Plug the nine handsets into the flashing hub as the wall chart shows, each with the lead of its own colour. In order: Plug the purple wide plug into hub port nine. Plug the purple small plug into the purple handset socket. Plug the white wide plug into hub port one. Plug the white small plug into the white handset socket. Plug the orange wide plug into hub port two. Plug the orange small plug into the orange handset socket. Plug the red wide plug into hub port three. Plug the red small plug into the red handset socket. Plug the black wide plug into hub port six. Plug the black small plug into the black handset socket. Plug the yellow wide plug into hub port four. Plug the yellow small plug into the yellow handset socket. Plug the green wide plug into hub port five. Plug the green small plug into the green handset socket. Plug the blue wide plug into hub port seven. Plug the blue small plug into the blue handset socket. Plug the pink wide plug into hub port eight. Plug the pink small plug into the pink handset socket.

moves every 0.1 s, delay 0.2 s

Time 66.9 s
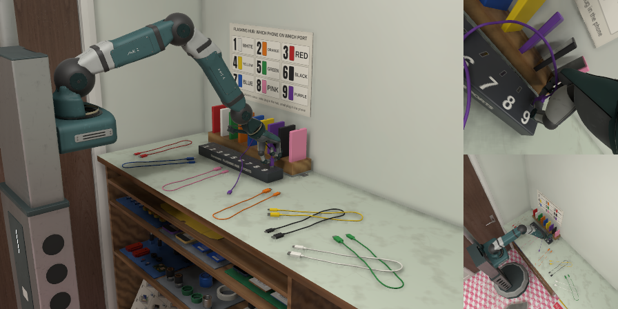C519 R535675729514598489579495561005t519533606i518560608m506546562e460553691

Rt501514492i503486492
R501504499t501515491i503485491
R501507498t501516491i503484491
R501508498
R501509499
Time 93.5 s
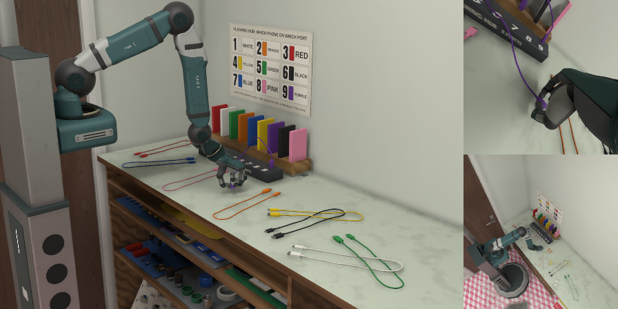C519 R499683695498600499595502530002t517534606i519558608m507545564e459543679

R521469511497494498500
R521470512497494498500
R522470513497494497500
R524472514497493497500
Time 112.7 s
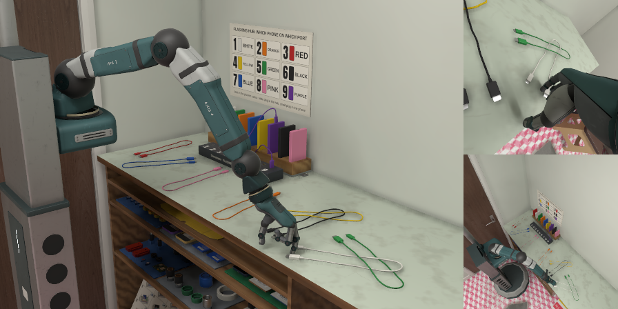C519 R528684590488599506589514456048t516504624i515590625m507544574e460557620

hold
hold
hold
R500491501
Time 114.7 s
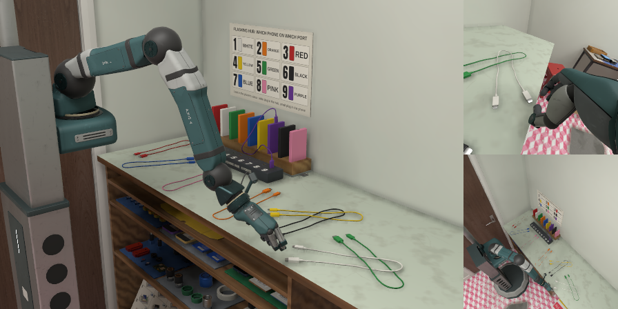C519 R527679579544588517547494412014t517526606i517566608m507544574e456557614

R497502492506511487500t500501500i500500501m500500501
R497502492506511487500m500500501
R498502493506509488500
R499501496503506492500
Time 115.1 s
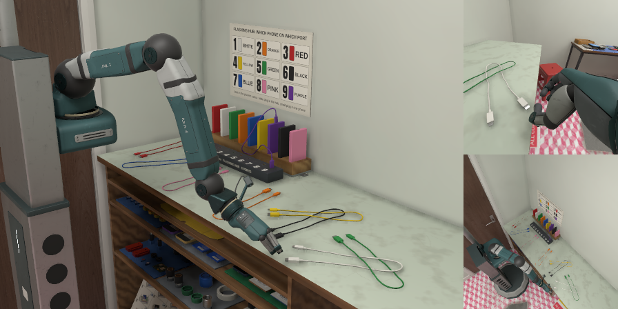C519 R527679576560578516533494406010t517529606i518564607m506544572e456560612

R499501498501502497500
hold
hold
R510504503500498500500
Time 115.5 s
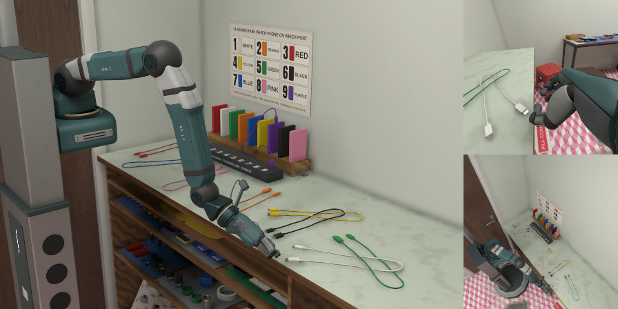C519 R527680574570570514523497403012t517528606i518566608m506544574e457563611

R521509506500497500500
R526512508500496500500
R525511507500497500500
R520510506500497500500
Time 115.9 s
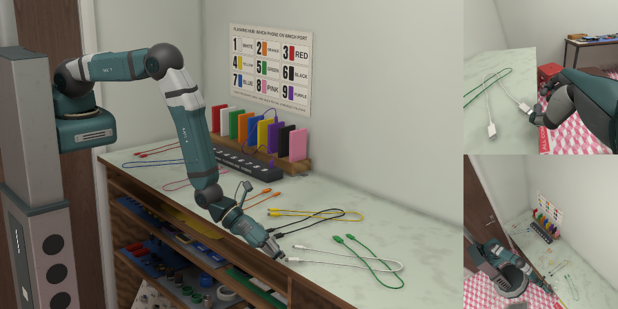C519 R531682576570570516526497403012t517528606i518566608m506544574e458566612

R516510505500498500500
R510510503
R504510501
R501508500
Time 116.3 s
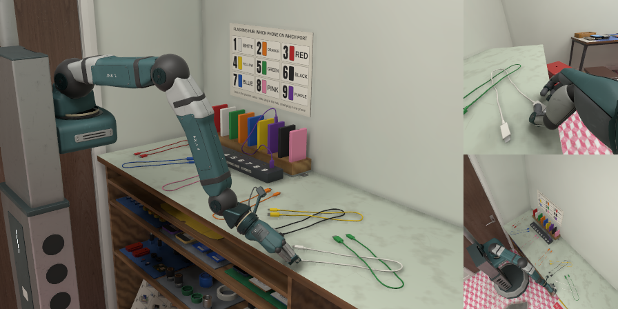C519 R541686578569570519530497405012t517528606i518566608m506544574e461573614

R500507500
hold
hold
Ri500495500
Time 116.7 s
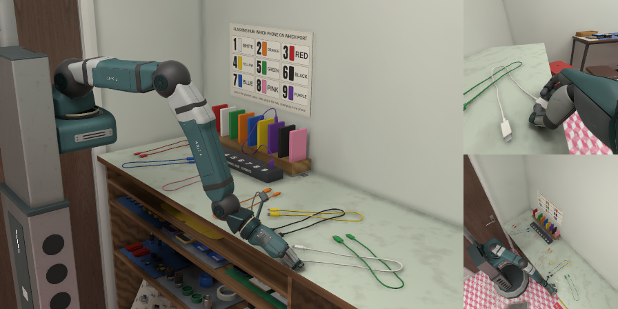C519 R542689579569569519530497405012t518528606i518566608m506544573e461577614

hold
Ri501494499
Ri501494499
Ri501495500
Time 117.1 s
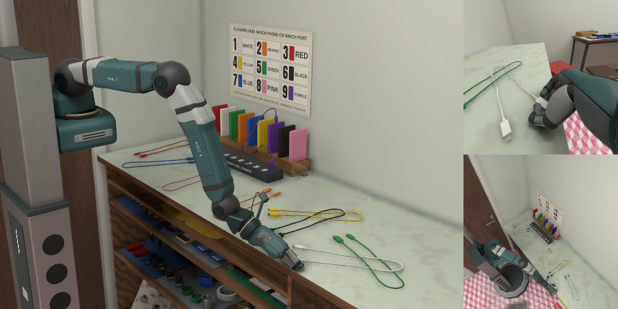C519 R542689579569570519530497405010t518528606i518562608m506544574e461577614

Ri500499500
Rt499503500i500499499m500499499
Rt499504499i500498498m500500497
R500503500499499501500
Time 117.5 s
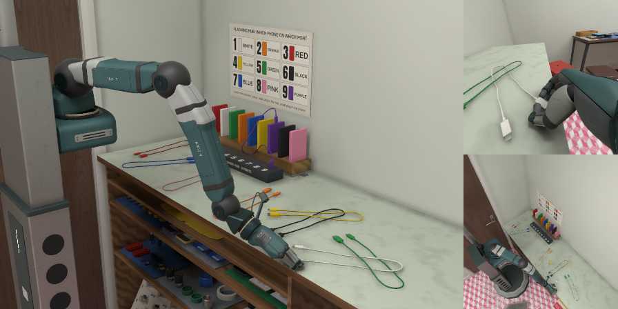C519 R542690579569570519530497405009t518528606i518559608m506544574e461577614

R500503500496496505500m500500497
R500502500492492509500m500500497
R500502500491490512500m500500497
R500502500491490512500i501496498m500500497
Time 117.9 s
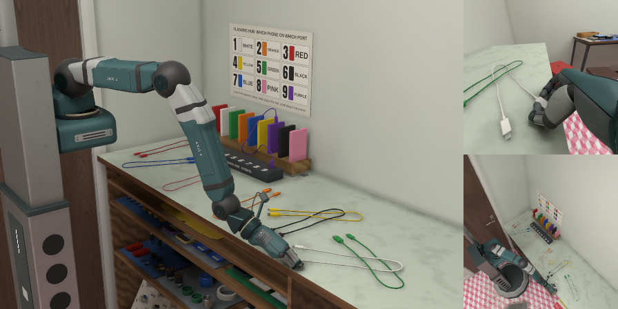C519 R542690579565573519534494406008t520530606i518560608m506545571e461576614

R500502500491489512500t497502500i501495498m500500497
R500501500491489512500m500500497
R499502500491489512500m500500497
R499502500491488512500
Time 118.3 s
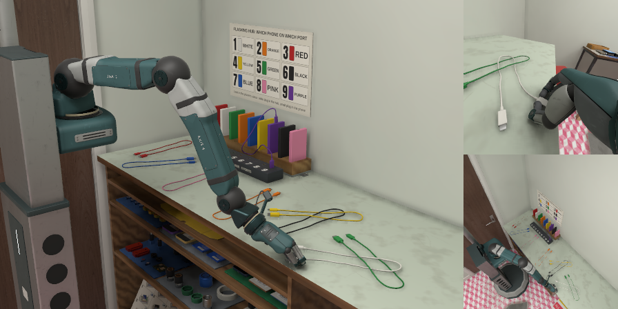C519 R542690579551584517547489412006t520531605i518559607m506545568e461574615

R500502500491488511500
R500502500492488511500
R500502500492488511500
R500502500492487511500
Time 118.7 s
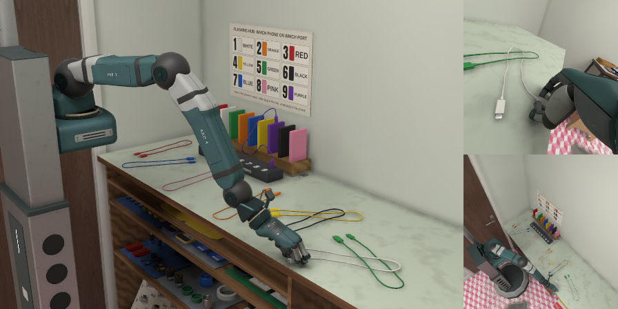C519 R541690578531594512565488425005t520532606i518559608m506545565e461571615

R499502500492487511500
R499502500493487511500
R500502500493487511500
R500501500493487509500
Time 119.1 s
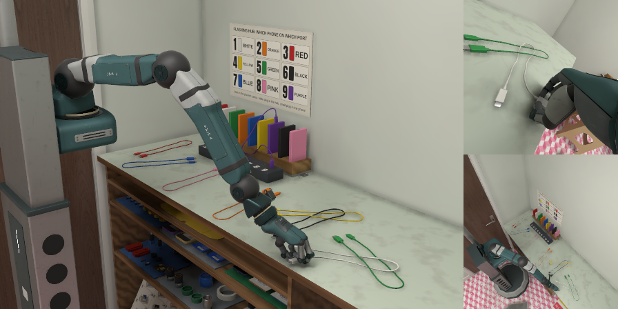C519 R541690578514599505579491440005t519532606i518559608m506545565e462571616

R500499501496492506500
R500497501
R500496500499499500500
R499495500t499500499i500497499m500500501
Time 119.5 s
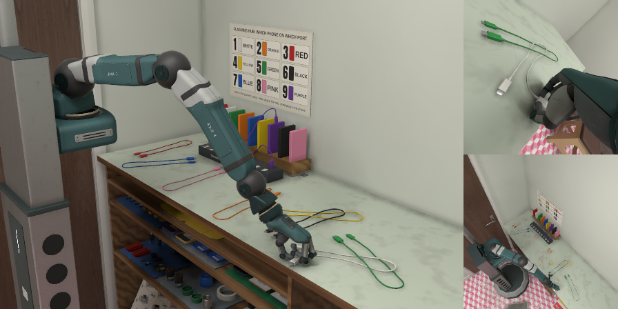C519 R540690578503600499587497452005t518532606i518559607m506545565e462571616

R500497500500500500500m500499502
R500499500
Rm500499502
hold
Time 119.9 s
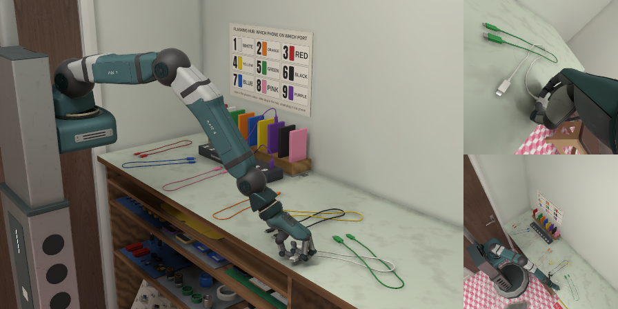C519 R540688578503600498588496452005t517531606i518558608m506544566e462569616

hold
hold
R500504500
R500507500t500501500i500498500
R500506500t500501500i500499500
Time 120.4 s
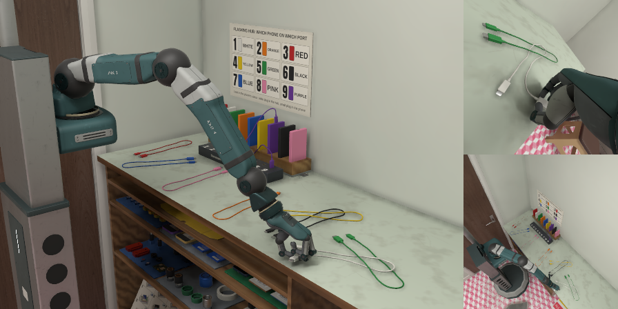C519 R540689578503600498588496452005t517531606i518558607m506543567e462570616

Rt500499500i500501500
Rt500496502i500503500
Rt500495500i500504499
hold
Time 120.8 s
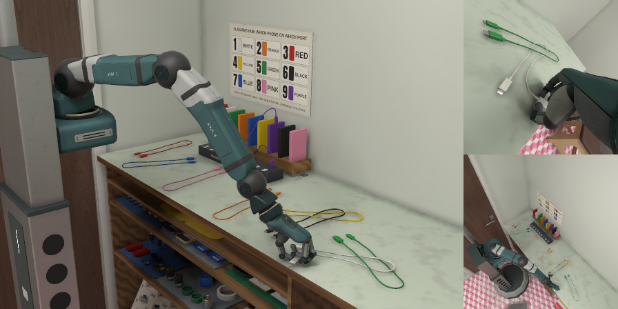C519 R540690578503600498588496452006t517531606i518559608m506543567e462571616

hold
Rt499497500
hold
R499500498
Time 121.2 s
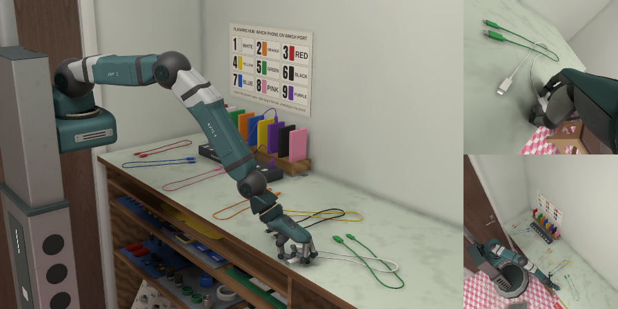C519 R540690578503600498588497452011t517527605i518563607m506543568e462571616

R498499497t500498501
R498500497
R499502498t501502501i499503501m500500507
R499502499500500500500t501501500i500501500m500500506
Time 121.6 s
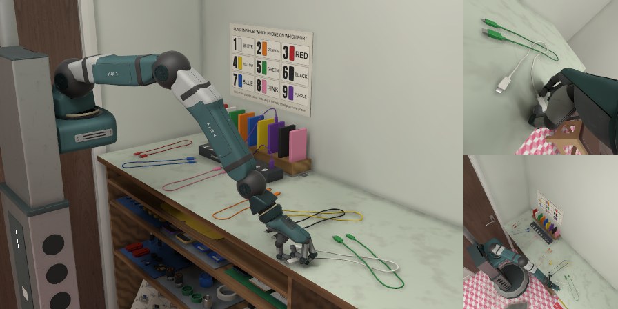C519 R540690577503600498588497452013t516525606i518563607m506543568e462571616

Rt500503500i500499500m500500502
Ri500501500m500500502
R501502500t500505501i500496501
Ri500496501
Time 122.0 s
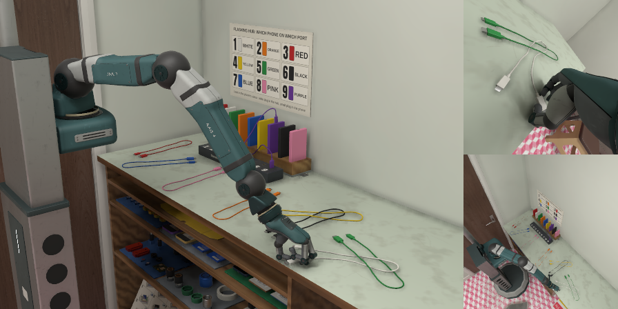C519 R539690577503600498588497452011t517528605i518564607m507543572e461571616

hold
Rt500500499i500500499
Rt500502499i500498498m500500498
Rm500500497
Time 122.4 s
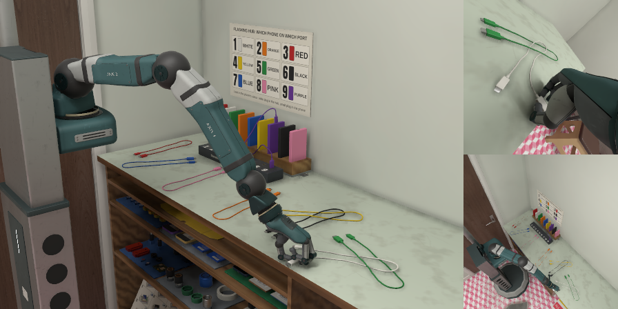C519 R540690577503600498588496452007t517530606i518562608m507543574e462571616

Rt501503500i501497499
R500499500m500500497
R500497500i501497500m500500497
R500496500t500503499m500500497
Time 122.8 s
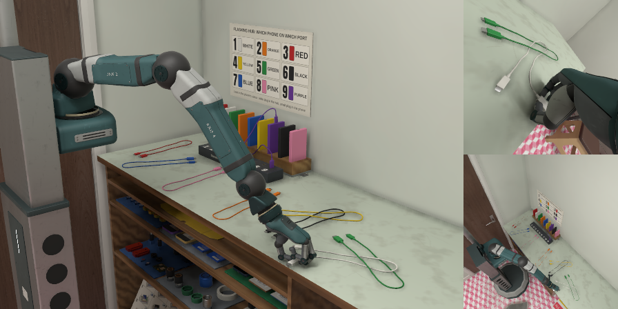C519 R539690577503600498588497452006t517531606i518561607m507543571e462571616

R500495500t500503499i500496499m500500497
Rm500500497
Rm500500497
hold
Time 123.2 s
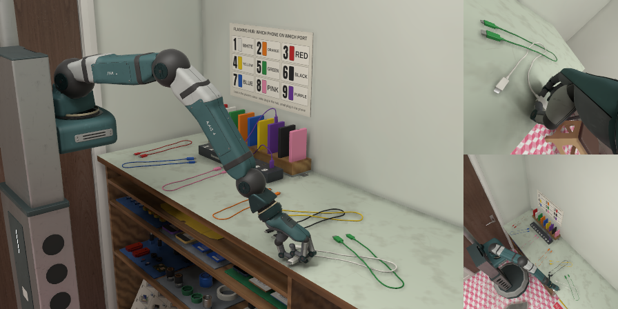C519 R539689577503600498588496452005t517532606i518561608m507543568e461570616

hold
R500503500m500501499
R500506500
R500505500t500501500i500499500
Rt500499500i500501500m500499501
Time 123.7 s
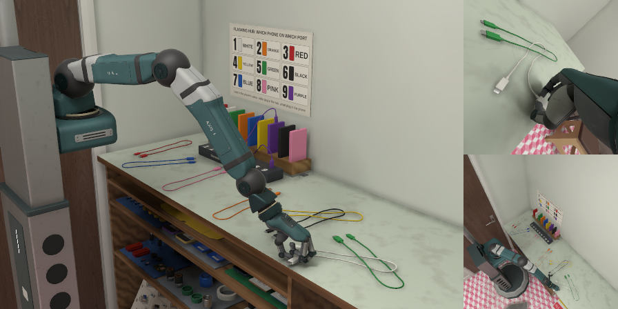C519 R539690577503600498588497452005t517532606i518561608m507544565e461571616

Rt500496501i500503500
Rt500495501i500504499
Ri500503500
Rt500497500
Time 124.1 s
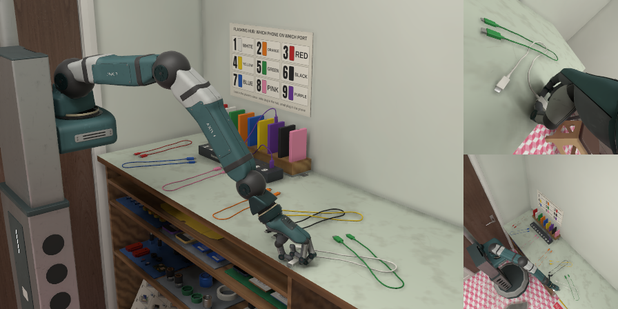C519 R540690577503600498588497452006t517531606i518562608m507543565e461571616

Rt500497500
hold
R499500498500501500500
R498500497t499498501i499500500
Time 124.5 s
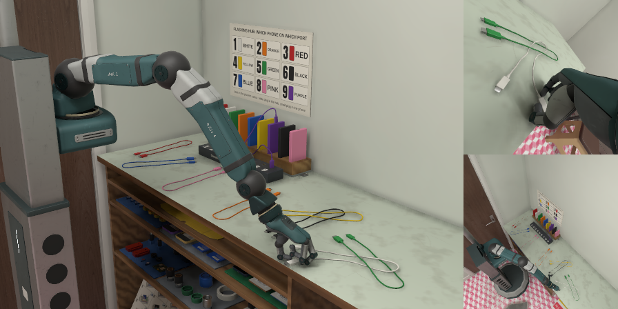C519 R540690577503600498588497452011t517528606i518565607m507543566e462571616

hold
R499502499t499499501
Rt500503501i500495500m500501509
Rt500504500
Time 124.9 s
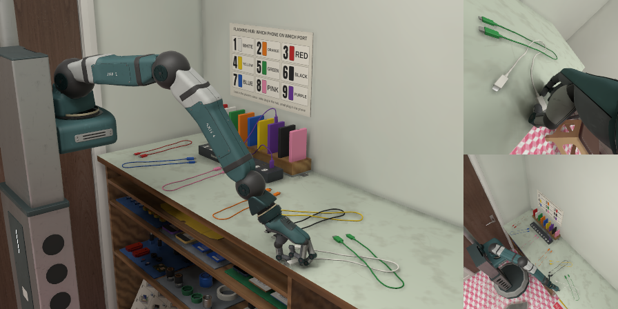C519 R539690576503600498587497451012t517527606i518565608m507543566e461571615

hold
Rt500499500i500500499
Rt500501500i500499499m500500499
Rt500502500i500498499m500500497
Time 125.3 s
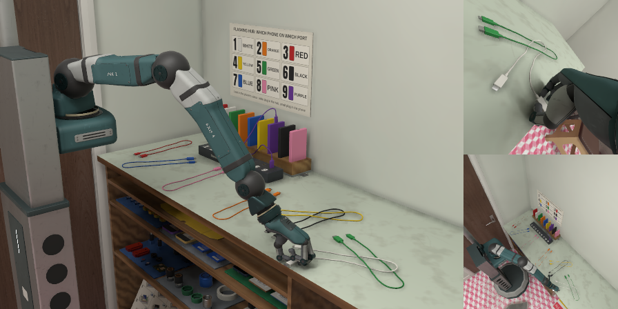C519 R539690576503600498587497451008t517529606i518561608m507544574e461571615

hold
R501500500t500503499i500497499m500500497
R501498500i501496499m500500497
R501496500m500500497
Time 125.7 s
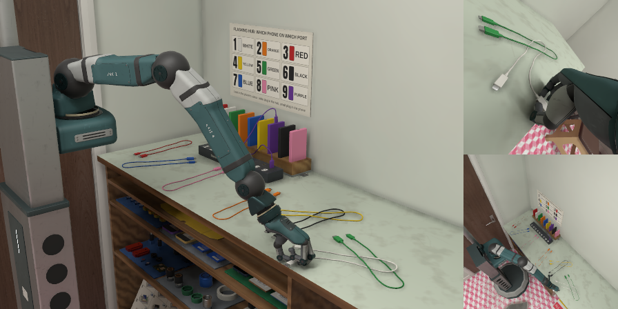C519 R539690576503600498587497451006t517531606i518561607m507544571e461571615

R500495500m500500497
R500496500t500502500i500496499m500500497
Rm500500497
hold
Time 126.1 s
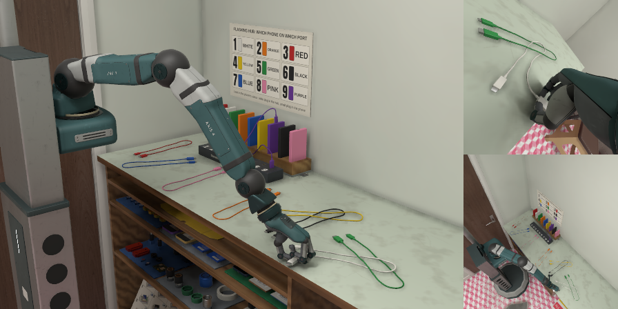C519 R539689576503600498587497451005t517531606i518560607m507544568e461569615

Rm500501498
hold
R500503500
R500505500t501501499i501497499
Rt500500499i500499500
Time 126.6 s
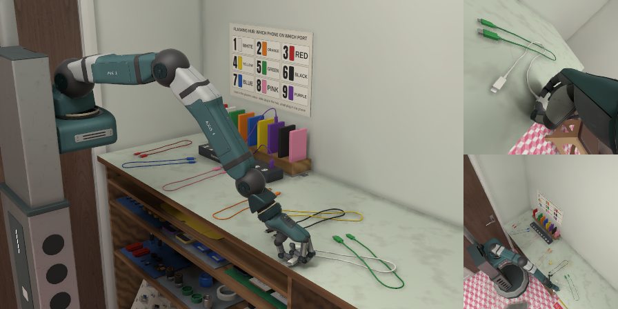C519 R539689576503600498587497451005t517532607i518560608m507545565e461570615

R500501500t500499500i500501500
Rt499496501i499503500
Rt499495500i499505499
Rt500493501i499507499m500499504
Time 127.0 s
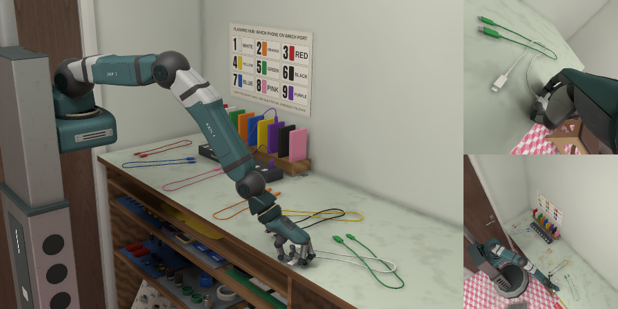C519 R539690576503600498587497451007t517531607i518561608m507545565e461571615

Ri499505500m500499507
Rt501496500i500502500m500499507
R500499501m499500505
R500494500m499500503
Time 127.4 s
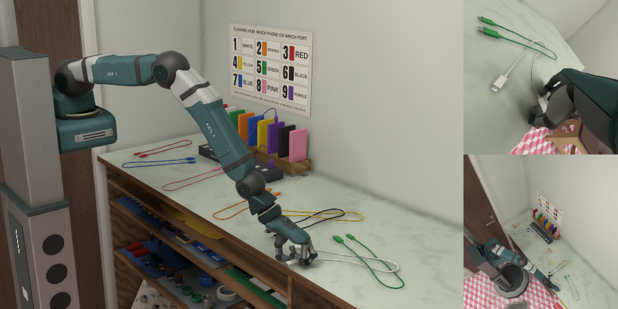C519 R539690576503600498587497451016t517525607i517567608m507544570e461571615

R499487499t500502500
R497483496500501500500t500503500
R496482493t500505500i500498500m500500501
R495484491500502500500t500501499
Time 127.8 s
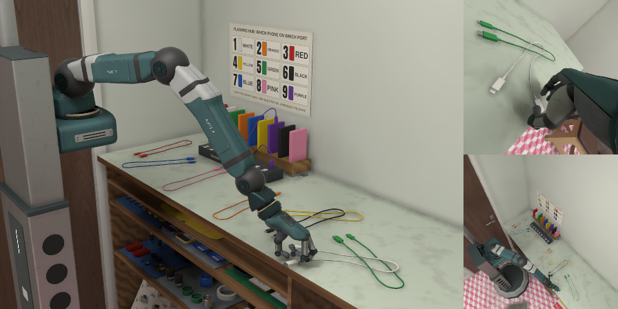C519 R539685575503600498587497451016t517525607i517567608m506544573e460566615

R495487491t500503499i501496499m500500498
R497493495500501500500t500499500i500499500m500500501
R499498498t500502499i500498499m500500499
Rt500499500i500499500m500500501
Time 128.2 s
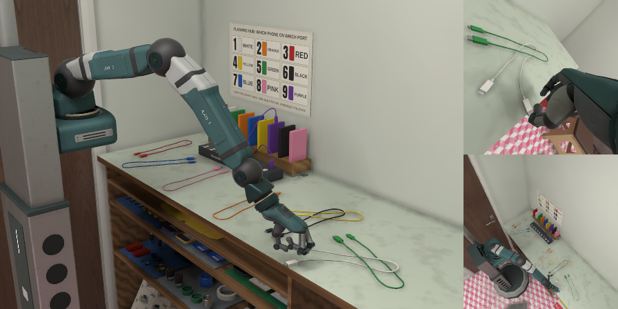C519 R537680572503600498586496449011t517527606i518565607m506543573e459562614

Rt500502499i500497499m500500499
R500500500501501500500t500500501i500501501m500500501
R500503501504506497500t500501501
R501507503507511494500
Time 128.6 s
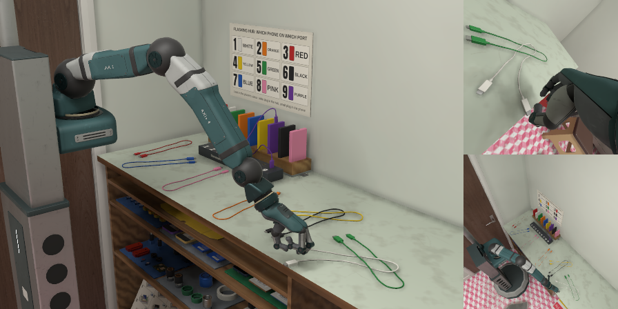C519 R537680572503600498586496449010t517528606i518563607m506543573e459562614

R501510504508513492500
R501510504509514492500
R500510504509514492500
R500510504508513492500
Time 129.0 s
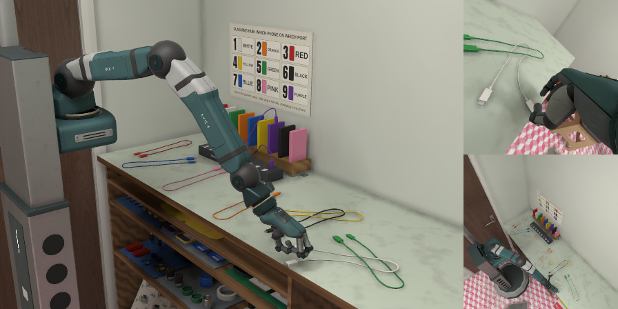C519 R538683573512599507576495435010t517529607i518565608m506543574e459564614

R501511503506510494500
R501512501504506496500
R500511501502503498500
R500509500
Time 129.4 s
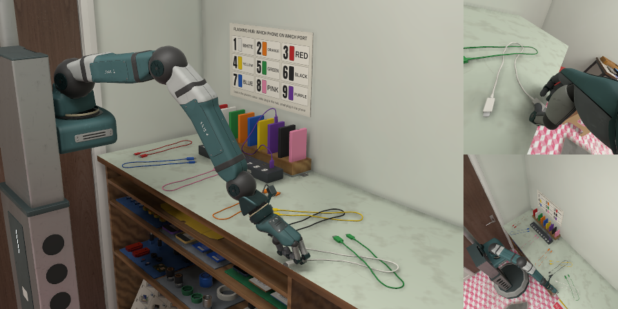C519 R538688575524596516563497423010t517529607i518565608m506543574e460569614

hold
R499503500t500505500i500495500
hold
Ri501495500
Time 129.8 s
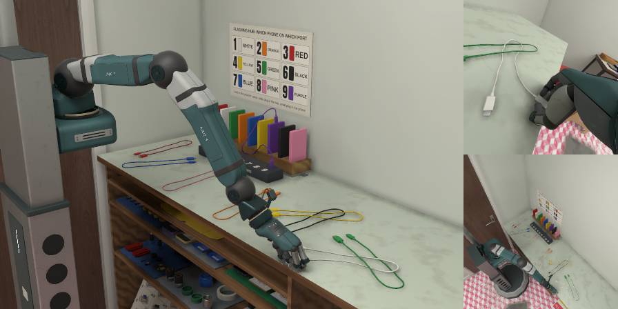C519 R538690575525595516562496422010t518529606i518565608m506543574e460570614

Rt499501501i500499500
Rt499499500i500498499
Rt499501499i500496498m500500497
R500503500499499501500t500501499
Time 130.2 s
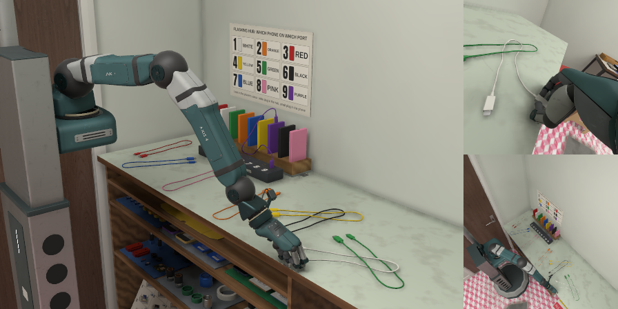C519 R538690575525595516562496422005t518532606i518561608m506543574e460570614

R500502500497495503500t500502499i501496498m500500497
R500502500494491505500t500502500m500500497
R501501500492488507500m500500497
R501501500492487507500t499502500m500500497
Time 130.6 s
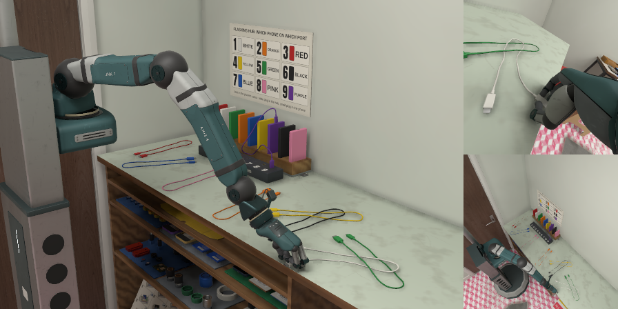C519 R538690575522597514566496425004t519533605i518560608m506543571e460571614

R500501500492487507500m500500497
R500501501492488507500
R501501501492487507500m500500497
R500501501493488506500
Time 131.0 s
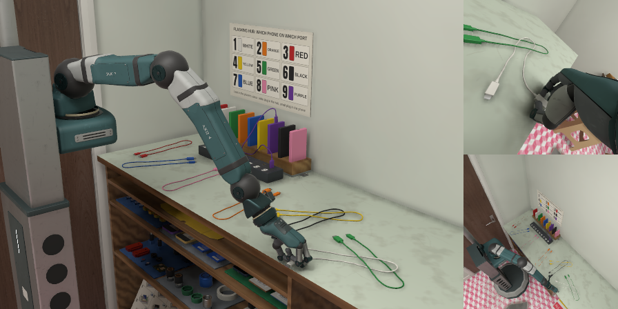C519 R538690575510599505579495439004t519533606i518560608m506543567e460570614

R500499501496493504500
R500497501i500496499m500501499
R500495500499499500500
R500495500t499501499i500498499m500501501
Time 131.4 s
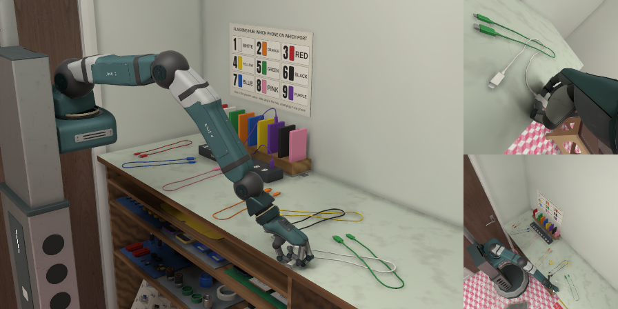C519 R538690575503600499586497450004t518533606i518560608m506543565e461570615

R500497500t500501499m500500502
Rm500500503
hold
hold
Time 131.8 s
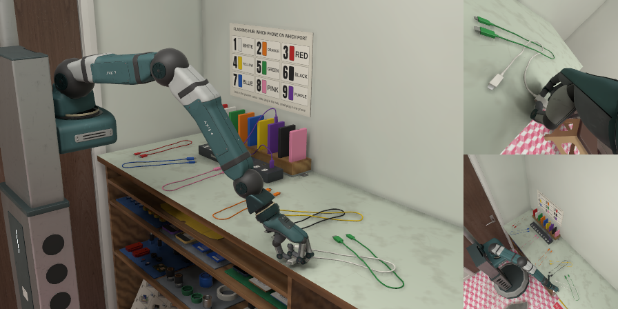C519 R538688574503600498587496450004t518533606i518561608m506544566e461569615

R500485502t500502499i501496499
R499470504m500500499
R499460507500499500500t500503498i501495498m500500497
R498458510500498501500
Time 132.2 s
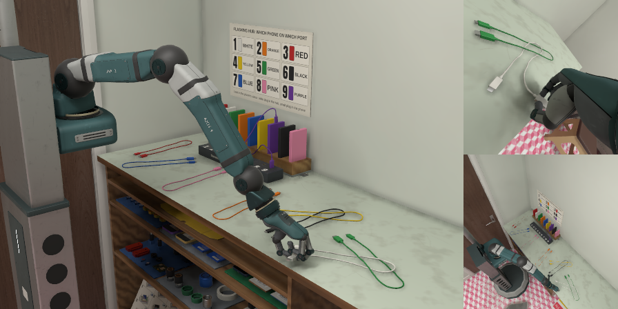C519 R538684575504600498587496450004t518533606i518560608m506544567e460567615

R498455513t500504498i500495498
R497453516500498500500t500505498i501494498m500501498
R497452518500498500500t500506497i501493497
R497451520501497501500t500507497i501492496
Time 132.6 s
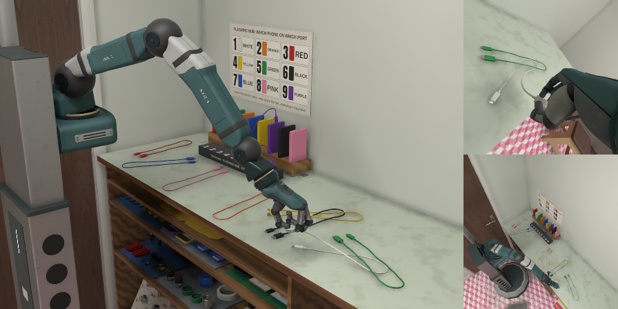C519 R537666580504600498588496452004t518533606i518560608m506544564e457551619

R498451519501497501500t501508496i502491495
R497451518t501509496i502490495
R497450517500498500500t501509495
R498449516500497501500
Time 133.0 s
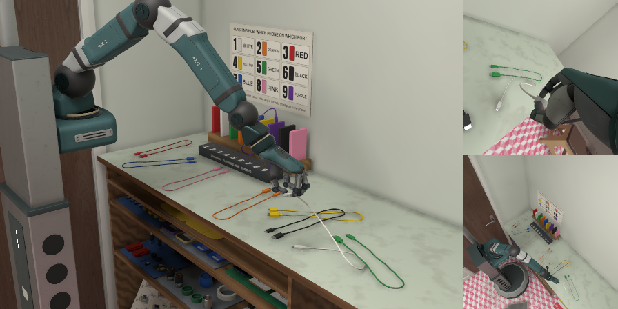C519 R535645587503600498590496456004t518533606i518560608m506545563e450534625

R499449513
R499449511500499501500
R499448510500499500500
R499448510500499500500t500508496i501492496
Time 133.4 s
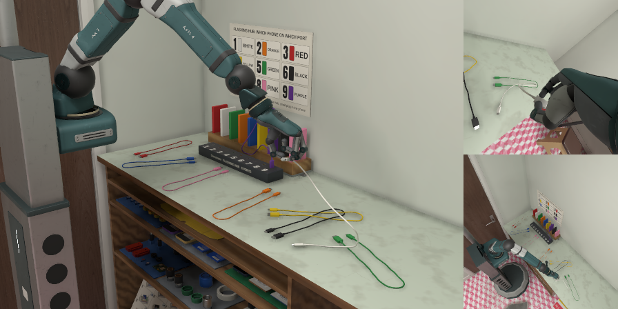C519 R534623593503600498591496458004t519533606i518560609m506545563e441521632

R499448509500499501500t500507496i501493496
R499448509500498501500t500504498i501495498
R499448509t500505497i501494497
R499449509500499500500t500504498i501495498
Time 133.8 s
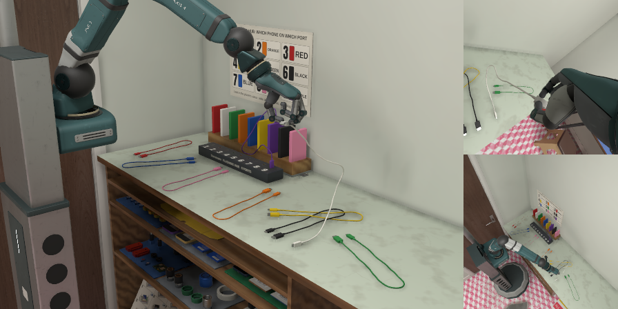C519 R534600597503600498592496460004t519533606i518560609m506545563e431512637

R499448509500499500500
R499448509
R499449509500499500500
R499450508
